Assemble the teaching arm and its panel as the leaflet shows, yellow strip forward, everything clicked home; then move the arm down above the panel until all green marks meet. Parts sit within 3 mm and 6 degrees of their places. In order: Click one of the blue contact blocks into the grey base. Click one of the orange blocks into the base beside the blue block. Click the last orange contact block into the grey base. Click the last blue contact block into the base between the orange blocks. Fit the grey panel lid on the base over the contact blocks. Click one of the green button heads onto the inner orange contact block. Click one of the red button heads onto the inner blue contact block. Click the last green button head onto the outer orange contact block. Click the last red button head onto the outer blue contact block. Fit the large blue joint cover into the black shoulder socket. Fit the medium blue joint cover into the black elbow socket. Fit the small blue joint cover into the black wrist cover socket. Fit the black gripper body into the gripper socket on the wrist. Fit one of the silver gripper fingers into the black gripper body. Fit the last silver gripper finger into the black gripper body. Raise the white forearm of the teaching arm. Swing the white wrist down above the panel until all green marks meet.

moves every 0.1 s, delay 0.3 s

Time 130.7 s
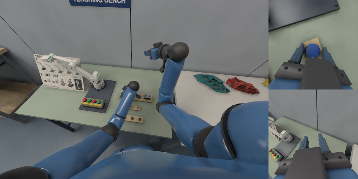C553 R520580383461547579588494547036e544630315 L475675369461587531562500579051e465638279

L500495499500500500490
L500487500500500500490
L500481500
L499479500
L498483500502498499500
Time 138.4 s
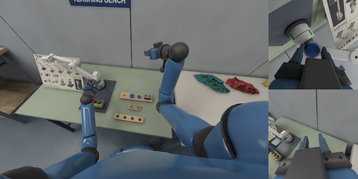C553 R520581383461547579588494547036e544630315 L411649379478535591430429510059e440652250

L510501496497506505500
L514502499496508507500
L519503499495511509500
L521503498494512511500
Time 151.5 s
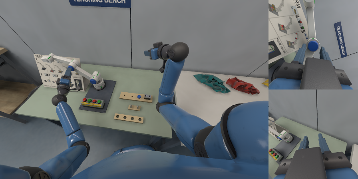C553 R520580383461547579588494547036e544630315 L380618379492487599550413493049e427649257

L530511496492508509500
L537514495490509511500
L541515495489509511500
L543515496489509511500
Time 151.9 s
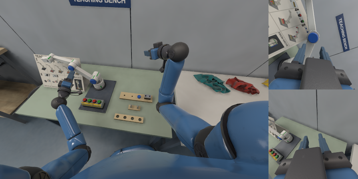C553 R520581383461547579588494547036e544630315 L389621376502496600557418496049e429650254

L544516497489510511500
L544516498489510510500
L545517497489510510500
L545517497489510511500
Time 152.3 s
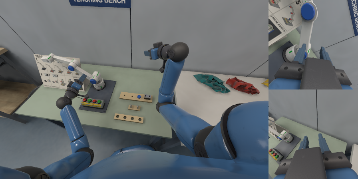C553 R520580383461547579588494547036e544630315 L408628374515515598570429500049e433651252

L545516497489510511500
L546516496489511511500
L545517496489511511500
L545517496489510511500
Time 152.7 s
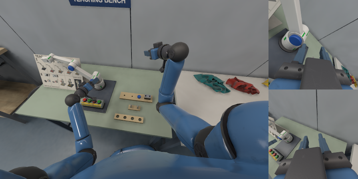C553 R520580383461547579588494547036e544630315 L431637373526537589583443499049e437652252

L545517495489510510500
L545516495490510510500
L544516495490510511500
L544517494489510511500
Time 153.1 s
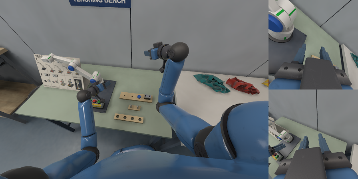C553 R520580383461547579588494547036e544630315 L449644371531553579590456495049e440651255

L544516494489510511500
L544516493489510511500
L543516493489509511500
L543516493489509511500
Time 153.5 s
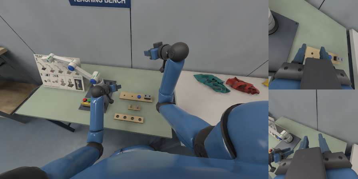C553 R520580383461547579588494547036e544630315 L471652368531572562595472486049e445649262

L542516493489510511500
L540516493489510511500
L539516493490509511500
L536515493490509511500
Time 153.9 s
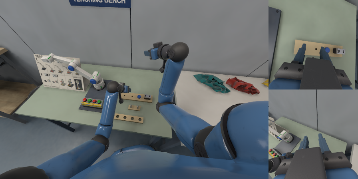C553 R520580383461547579588494547036e544630315 L490660365524586544596486475049e454645270

L531514494491509510500
L524511495492507508500
L516509497494505506500
L509505498497503504500
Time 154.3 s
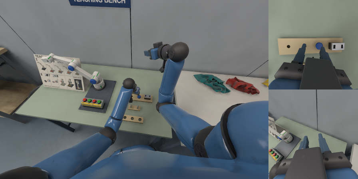C553 R520580383461547579588494547036e544630315 L505667363514595528593497464049e464639277

L504502499
hold
hold
L499507501
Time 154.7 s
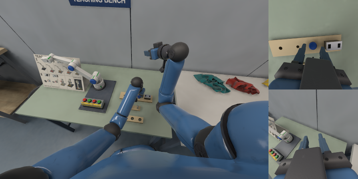C553 R520580383461547579588494547036e544630315 L509669362510597524592500460049e468636280

L500515503
L501516503
L501512503
L500507502
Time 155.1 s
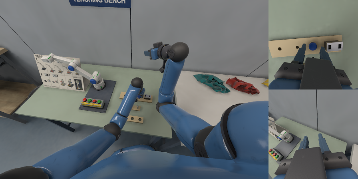C553 R520580383461547579588494547036e544630315 L509672363510597524592500460049e468637280

hold
hold
L500499499500500500460
L500499499500500500460
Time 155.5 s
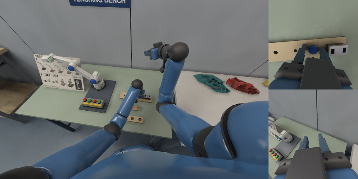C553 R520580383461547579588494547036e544630315 L509676364510597524592500460049e468637280

L500500500500500500460
L500500500
L500499500500500500460
L500499500500500500469
L500498500
L500492500
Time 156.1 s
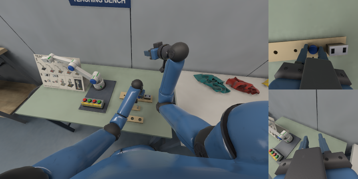C553 R520580383461547579588494547036e544630315 L509676364510597524592500460031e467637280

L500484500
L500480500
L499480500
L492483501502498498500
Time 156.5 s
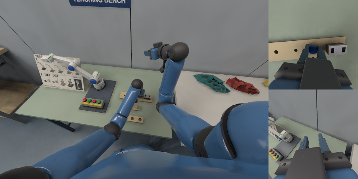C553 R520580383461547579588494547036e544630315 L509673364511597524592500460030e468636281

L484487503504496495500
L473487504506495492500
L464483506508494491500
L457482507508492490500
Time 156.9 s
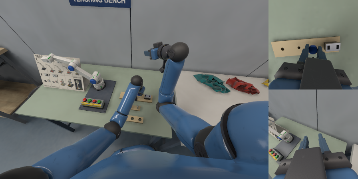C553 R520581383461547579588494547036e544630315 L506665364513595527593498463030e466637281

L453482507509491490500
L452483507509492490500
L452483507509492490500
L452483506509492490500
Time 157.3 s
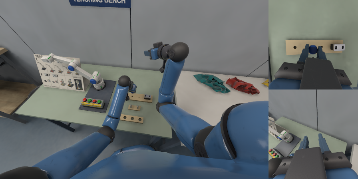C553 R520580383461547579588494547036e544630315 L490658367522589539595489472030e455643275

L452483505509492491500
L451483505509492491500
L450483505509492491500
L450483505509491491500
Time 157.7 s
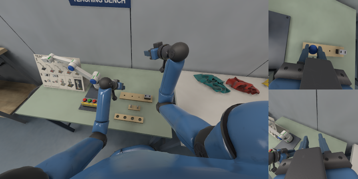C553 R520580383461547579588494547036e544630315 L465649370530577556595476482030e445646269

L451484504509491491500
L451483504509492491500
L450483504509492491500
L450483504510492491500
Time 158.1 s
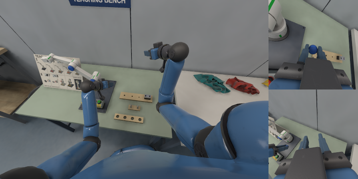C553 R520580383461547579588494547036e544630315 L446642372532566568593465490030e437648265

L449483503510491491500
L449483503509491491500
L449483503509492491500
L449483503509492491500
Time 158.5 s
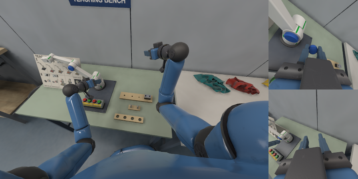C553 R520580383461547579588494547036e544630315 L420634373531548582588452496030e430648263

L449483503509491491500
L449482503510491490500
L449483502510491490500
L449482503510491491500
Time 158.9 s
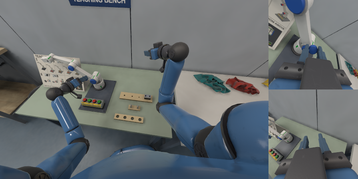C553 R520580383461547579588494547036e544630315 L397626375525532591580440499030e422646263

L449482504509491491500
L449482505509491491500
L449482505510491490500
L448482506510490490500
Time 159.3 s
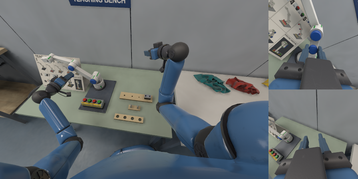C553 R520580383461547579588494547036e544630315 L377619376518516597572430499030e414643265

L449482507510490490500
L454484508510491490500
L461486508509492491500
L472490507506493493500
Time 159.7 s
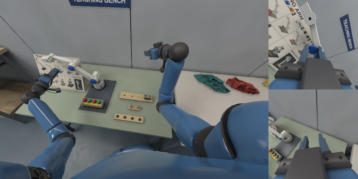C553 R520580383461547579588494547036e544630315 L351610379503498600559419496030e405637269

L482493505504495496500
L492496503502498498500
L499499501501499499500
L501499500
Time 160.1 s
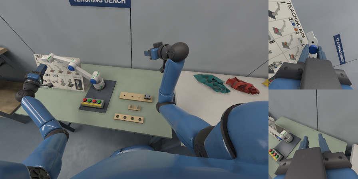C553 R520580383461547579588494547036e544630315 L337606382493487599550414493030e399632272

hold
L501500501
L502500507
L503499513
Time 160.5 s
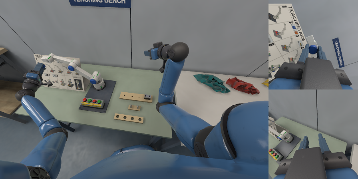C553 R520580383461547579588494547036e544630315 L337605382492487599549413492030e399632272

L504499516499500500500
L504499516
L502500513
L502499511
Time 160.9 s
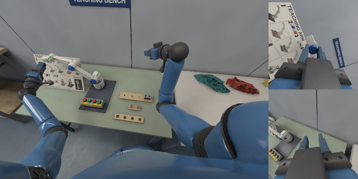C553 R520580383461547579588494547036e544630315 L338605386492487599549413492030e399630275

L502499509
L502500509
hold
hold
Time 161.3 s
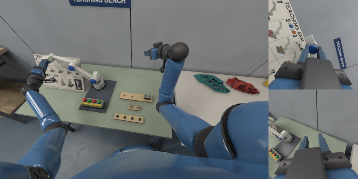C553 R520580383461547579588494547036e544630315 L339605392492487599549413493030e399628278

hold
L500499505
L500499508
L501499510
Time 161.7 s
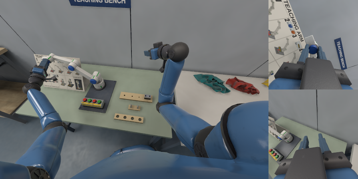C553 R520580383461547579588494547036e544630315 L339605394492487599549413493030e399627279

L500499512
L500499512
L500499511
L500499506
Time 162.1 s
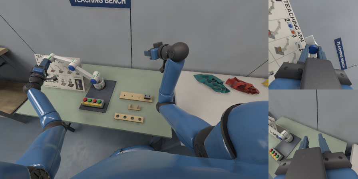C553 R520580384461547579588494547036e544630316 L339605395492488599549413493030e398627281

L500499502
L500499499
L501500497
hold
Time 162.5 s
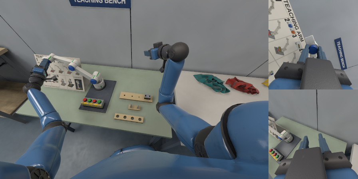C553 R520580383461547579588494547036e545630315 L339605394492487599549413493030e399627280

hold
L501500498500501500510
L501500498500501500509
hold
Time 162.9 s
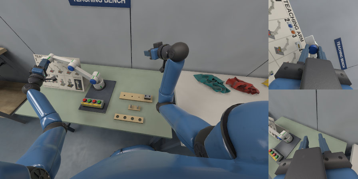C553 R520581383461547579588494547036e545630315 L339605393491487599549413493030e399628279

hold
hold
hold
L500499498
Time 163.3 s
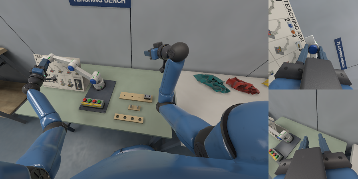C553 R520581383461547579588494547036e544630315 L339606393492487599549413493039e398628279

L501501491
L502502482
L502502479500500501500
L504501482500501501500
